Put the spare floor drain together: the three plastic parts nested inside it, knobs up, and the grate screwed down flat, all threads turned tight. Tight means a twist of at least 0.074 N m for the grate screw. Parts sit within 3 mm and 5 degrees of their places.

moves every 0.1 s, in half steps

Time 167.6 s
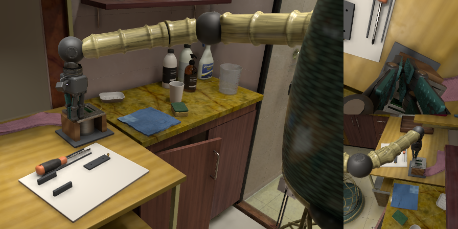C525 R421629512499600498425501566008e537550538

R495498506501556501500
R497498503503530500500
hold
hold
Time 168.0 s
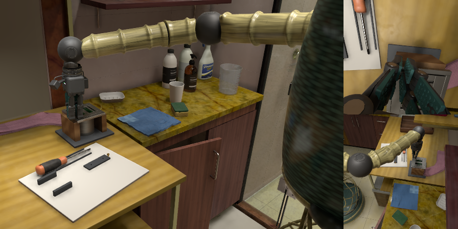C525 R420629512499600499445500584008e537550537

R500498500500500500510
R500496500500496500507
R501496499500480500500
R505498494500456500500
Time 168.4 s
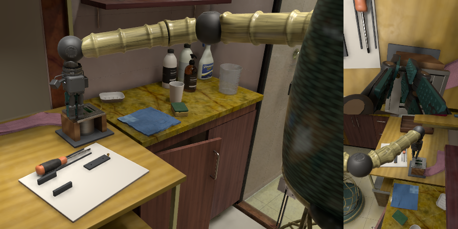C525 R420628513499600499443500582015e537549538

R508500491500430500500
R510500493500410500500e504502504
R511500494500400500500e506502505
R514500494500396500500e505496507
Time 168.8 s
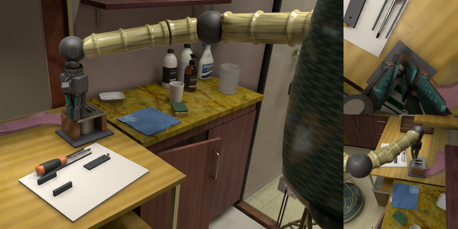C525 R422628511500600498405500531015e538549539

R514500497500394500500e505496507
R513500501500394500500e509496508
R514500505500396500500e506496508
R513498507501398499500e503496506
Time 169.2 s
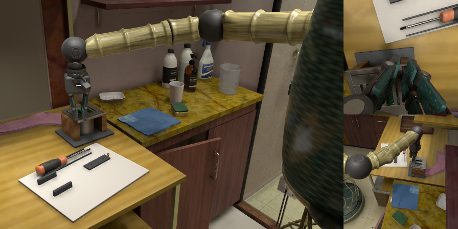C525 R425628511501600498411500454015e539548540

R510498507501398499500
R507500510499398499500
R506500511499400499500
R505500513500400500500
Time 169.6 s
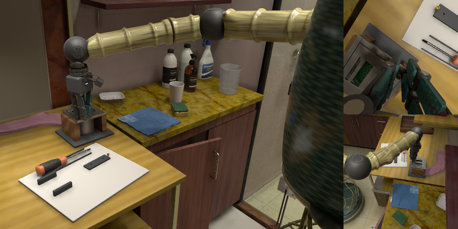C525 R427628513502600499467500406015e540547541

R502498513500400500500
R499498513500400500500e497500500
R495500512500398500500e499502499
R495502512500398500500e494500497
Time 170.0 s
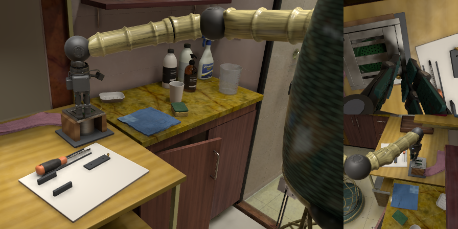C525 R427628516502600501540500408015e540546542

R493500510500398500500e494496497
R490500507500400500500e496500496
R489498506500400500500
R487498505501400499500
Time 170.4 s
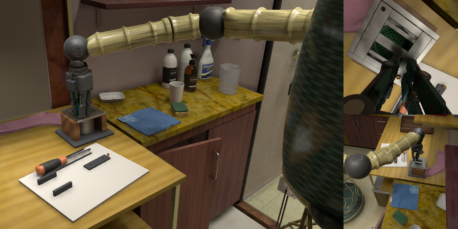C525 R425628518501600502592500461015e539545541

R486500501501398499500
R486500498500398500500
R487498499500400500500
R490498496500400500500
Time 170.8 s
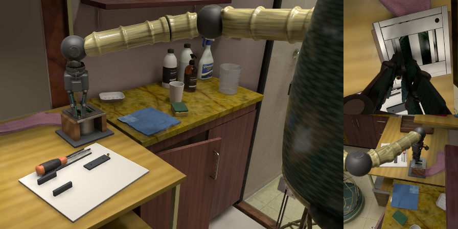C525 R422628518500600502594500534015e537544539

R490500491500398500500e497506494
R490500488500398500500
R491500489500400500500
R494498489500404500500
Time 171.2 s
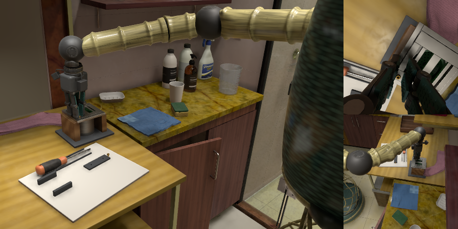C525 R420629516498600501553500585015e536545538

R498500490500420500500
R500500492500442500500
R500502497500470500500
R499504499500490500500
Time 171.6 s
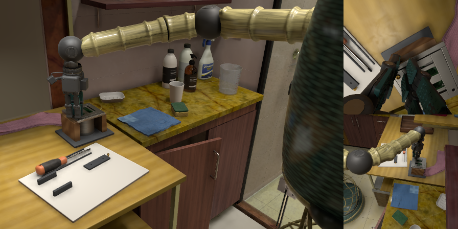C525 R419629515498600500502500600015e536545537

hold
R501500499
hold
hold
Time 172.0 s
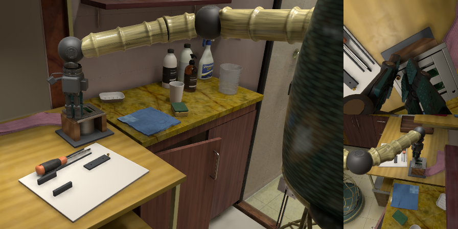C525 R420629515498600500502500600015e536545537

R501498501
R501496501500500500485
hold
R500498500
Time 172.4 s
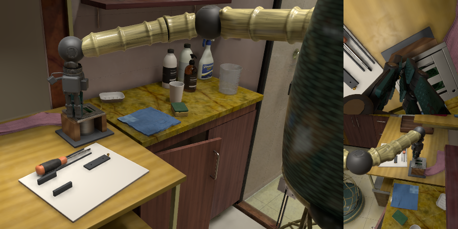C525 R420629515498600500502500600008e536545538

hold
R500498503500504500500
R500498506500522500500
R499498507501542499500
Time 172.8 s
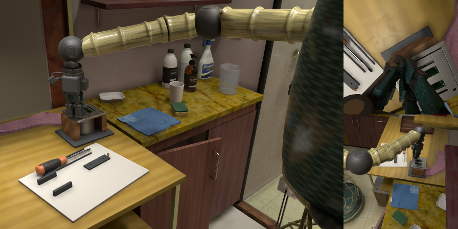C525 R420629515498600500508500600007e536545538

R500498511501568499500e503502500
R503498514501590501500e506504505
R508498515501600501500e510498509
R509498514501602501500e505498507
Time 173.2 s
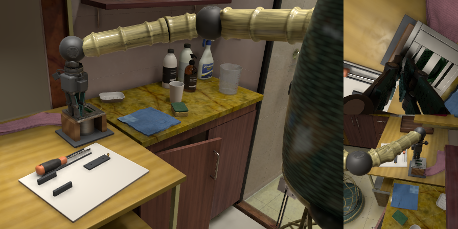C525 R421629517498600501563500577007e537545538

R510498512501602499500e506498505
R512498511501602499500e506502505
R514498508503602500500
R516498506503602500500
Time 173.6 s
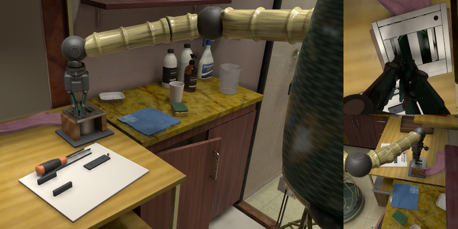C525 R423629518500600502599500513007e538545540

R516498504500602500500
R516498501500602500500
R515498498501604499500
R514498497501604499500e504504504
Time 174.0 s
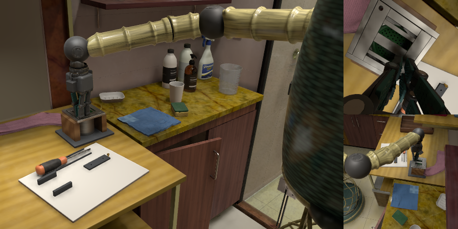C525 R426629517501600502581500441007e540545541

R512498492501602499500e507508504
R511498491500602500500
R509498490500602500500
R507498490500604500500
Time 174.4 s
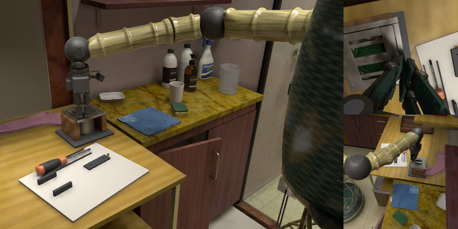C525 R427629515502600501519500402007e541546542

R504498490499604499500
R501498490499602499500e496508496
R498498490500602500500e500512497
R495498490500604500500
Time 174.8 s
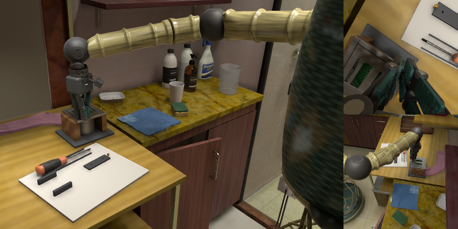C525 R427629513502600499455500411007e540548541

R493498490500604500500
R491498492500604500500
R488498495500604500500
R489498498500606500500
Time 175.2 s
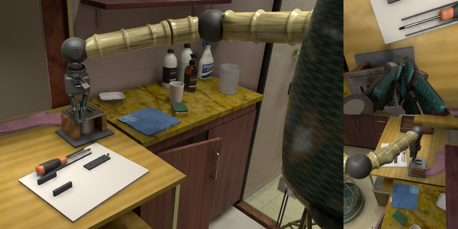C525 R425629511501600498406500466007e539548540

R486498501500608500500e494508492
R486498503500606500500e494510492
R487498505501604501500e497506494
R490498507501598501500e496504496
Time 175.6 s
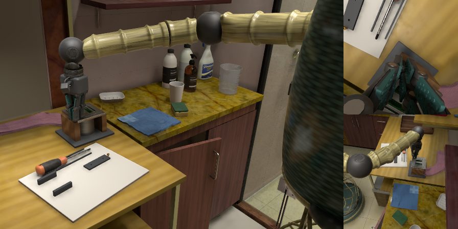C525 R422629511499600498414501552007e537550538

R492498509501580501500
R495498506501556501500
R497498503501530501500
R499498501
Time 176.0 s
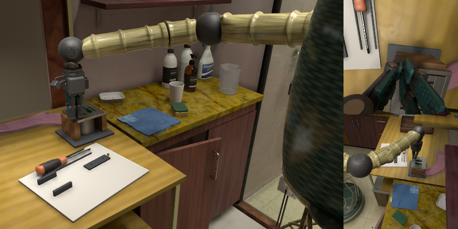C525 R420629512498600499445500583007e537550538

hold
R499498501500500500500
hold
hold
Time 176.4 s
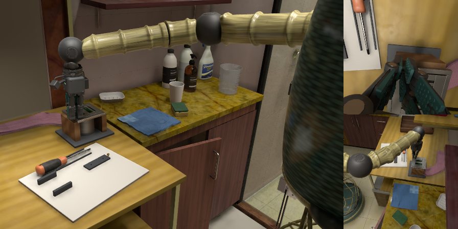C525 R420629512498600499446500584007e537550538

R500500500500500500500
hold
hold
hold
R500500500500500500500
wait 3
R500500500500500500510
R500498500500498500507
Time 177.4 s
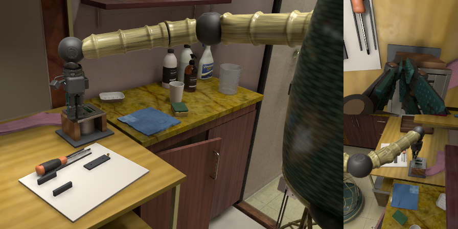C525 R420629513498600499447500584008e537550538

hold
R503496497500486500500
R504498496500466500500
R505498494500440500500
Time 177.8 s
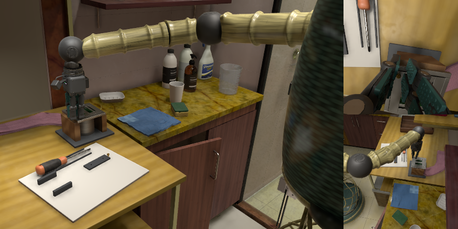C525 R421629512499600498436500577015e537550538

R508500491500418500500
R511500491500402500500
R514500494500396500500
R514498497500394500500e509498508
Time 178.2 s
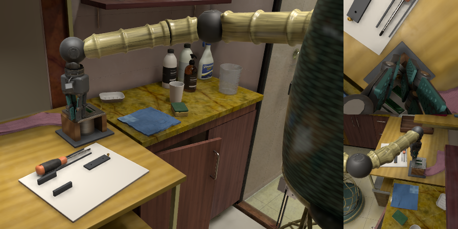C525 R423629511500600498402500519015e538548539

R516500501500394500500e510500509
R514500505500396500500e506496508
R513500507500398500500e506494508
R510498507500398500500e503496506
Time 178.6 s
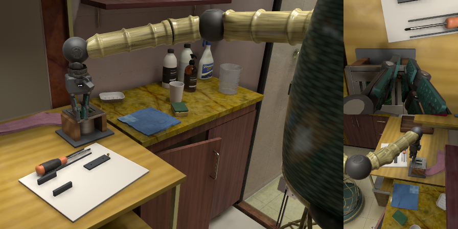C525 R426629512501600498417500445015e540548541

R509500508501398499500e504496504
R506498511501400499500e503498503
R505500513500398500500e506498505
R503498514499398499500
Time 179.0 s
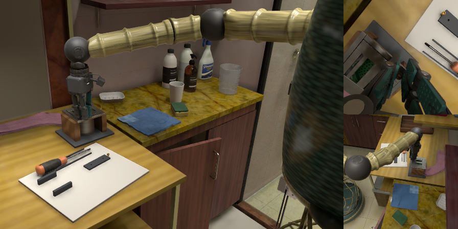C525 R428629514502600500478500403015e541547542

R501500514499400499500
R496500513500400500500
R495500512500398500500
R493498510500398500500
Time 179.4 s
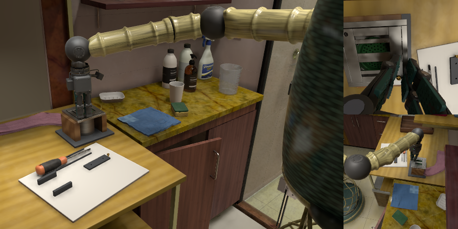C525 R427629517502600501542500409015e540545542

R492500509500400500500
R490500507500400500500e496502496
R486500506500398500500e493502493
R486500503500398500500e491502492
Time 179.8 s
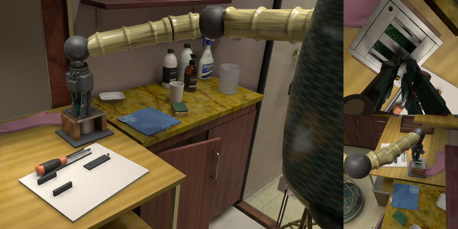C525 R425629519501600502596500472015e539545541

R484498499500398500500e494500492
R487498496500398500500e491500492
R487500496501400499500e493500490
R487500493500400500500
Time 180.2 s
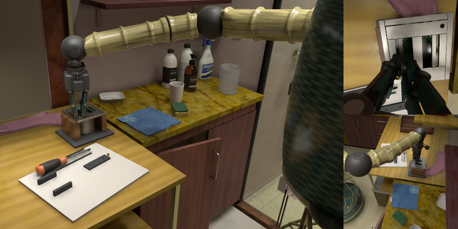C525 R422629519500600502589499545015e537545539

R488500489500398500500
R492500488500398500500
R494498486500400500500
R497498489500412500500
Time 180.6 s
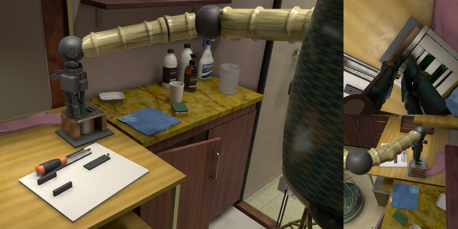C525 R420629516499600501534500594015e536545538

R497500492500434500500
R500500494500460500500
R500500497500482500500
hold
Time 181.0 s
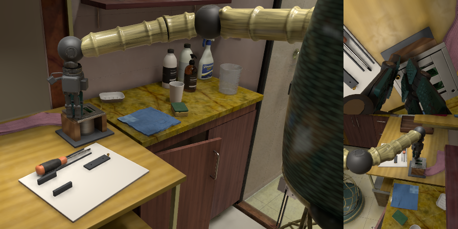C525 R420629515498600500501500600015e535544537

hold
R500498500500502500485
hold
hold
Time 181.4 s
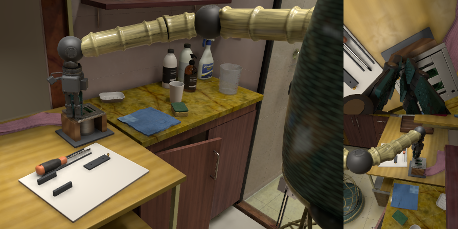C525 R419629515498600500501500600001e535544537

R501502501
hold
R501502501500512500500
R502502504500532500500
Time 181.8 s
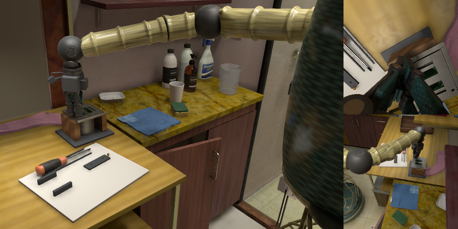C525 R420629515498600500505500600000e536544537

R502502507501560501500e503508503
R505502510501584501500
R506502511500598500500
R507502510500602500500
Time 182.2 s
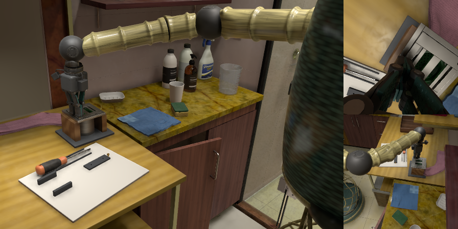C525 R420629517499600501557500582000e536545538

R507502507500578500500
R503502503500538500500
hold
hold
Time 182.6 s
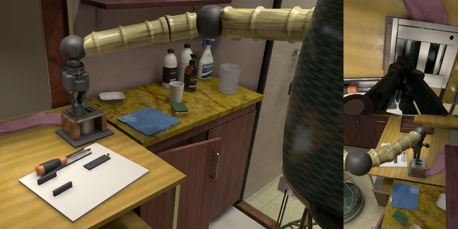C525 R421629518499600502582500557000e537545539

R500500500500500500500
hold
hold
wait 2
R499500499500500500514
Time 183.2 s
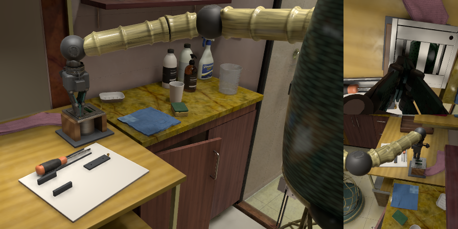C525 R422629518500600501582500557000e537544539

hold
R500500497
hold
R500500500500498500500
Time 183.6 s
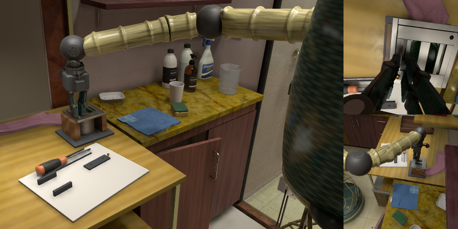C525 R421629518500600501582500557014e537544539

R499498499500486500500
R497498497500468500500
R494500495501446501500
R493502490501426501500
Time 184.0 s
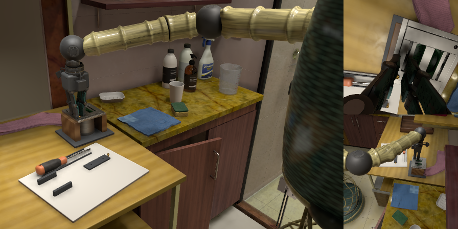C525 R421628518499600501572500570014e537544538

R494502489500418500500
R497500489500416500500
R497500492500430500500
R498502493500448500500
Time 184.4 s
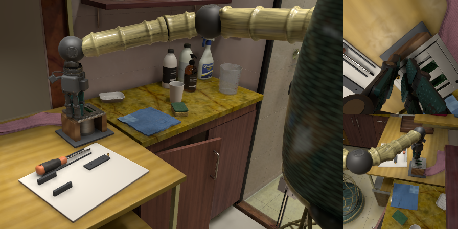C525 R420629515498600500515500599014e536544538

R501502496500470500500
R501502499500488500500
R500502500
hold
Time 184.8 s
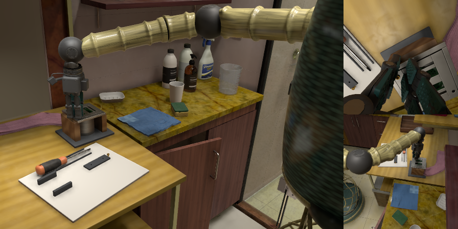C525 R420629515498600500501500600014e536544537

hold
R500500500
R499498499500500500486
hold
hold
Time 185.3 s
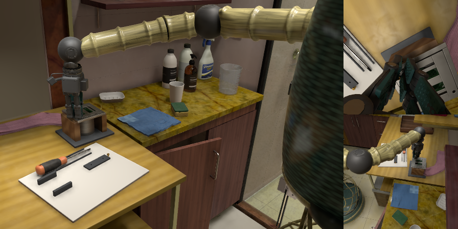C525 R420629515498600500501500600008e535544537

R501498501
R501498501500504500500
R502498504500522500500
R502496507501544501500e504504504
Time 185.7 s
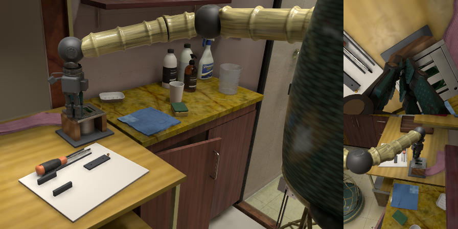C525 R420629515498600500512500599008e536544537

R503496508501568501500
R506498511500588500500
R508498512500600500500
R509498511500602500500
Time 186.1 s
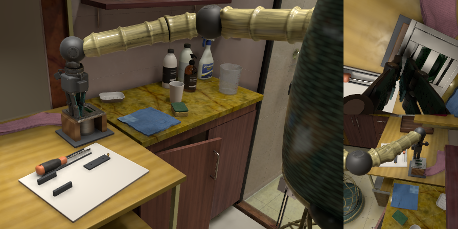C525 R421629517498600501571500571008e537545538

R512498508500600500500
R513498507500602500500e509504508
R513498504500602500500
R514498502500602500500
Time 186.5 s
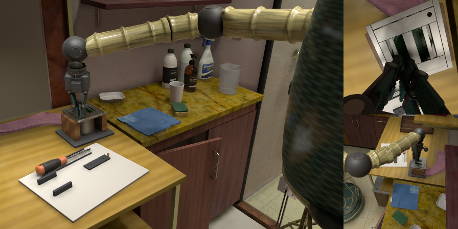C525 R423629518499600502600501503008e538545540

R514498499500600500500
R514498497500600500500
R511498494500602500500e504504504
R511498491500602500500e503508503
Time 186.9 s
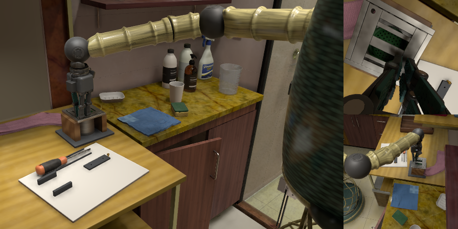C525 R426629517501600502575501434008e540545541

R509498490500602500500
R507498490499602501500
R505498488499600501500
R501498487500600500500
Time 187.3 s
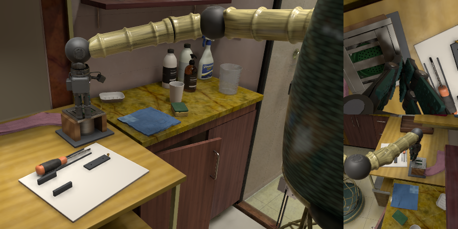C525 R427629515502600501510501400008e541545542

R498498487500602500500
R497498489499602501500e499508499
R494498489499602501500e501510499
R493498490499602501500e500508497
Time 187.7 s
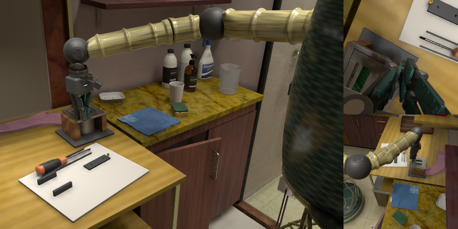C525 R427629512502600499446500416008e540547541

R491498492499602501500e494508495
R488498495501602501500e497506494
R487498496501604501500
R486498498501606501500
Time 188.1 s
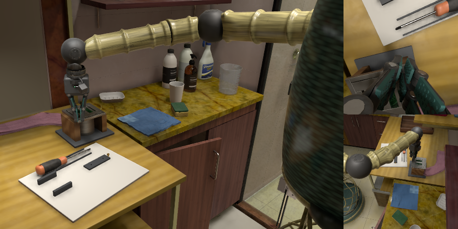C525 R424629511501600498401500486008e539548540

R486498501501606501500
R487498505500606500500
R488498508501602501500
R489498509501598501500e498506496
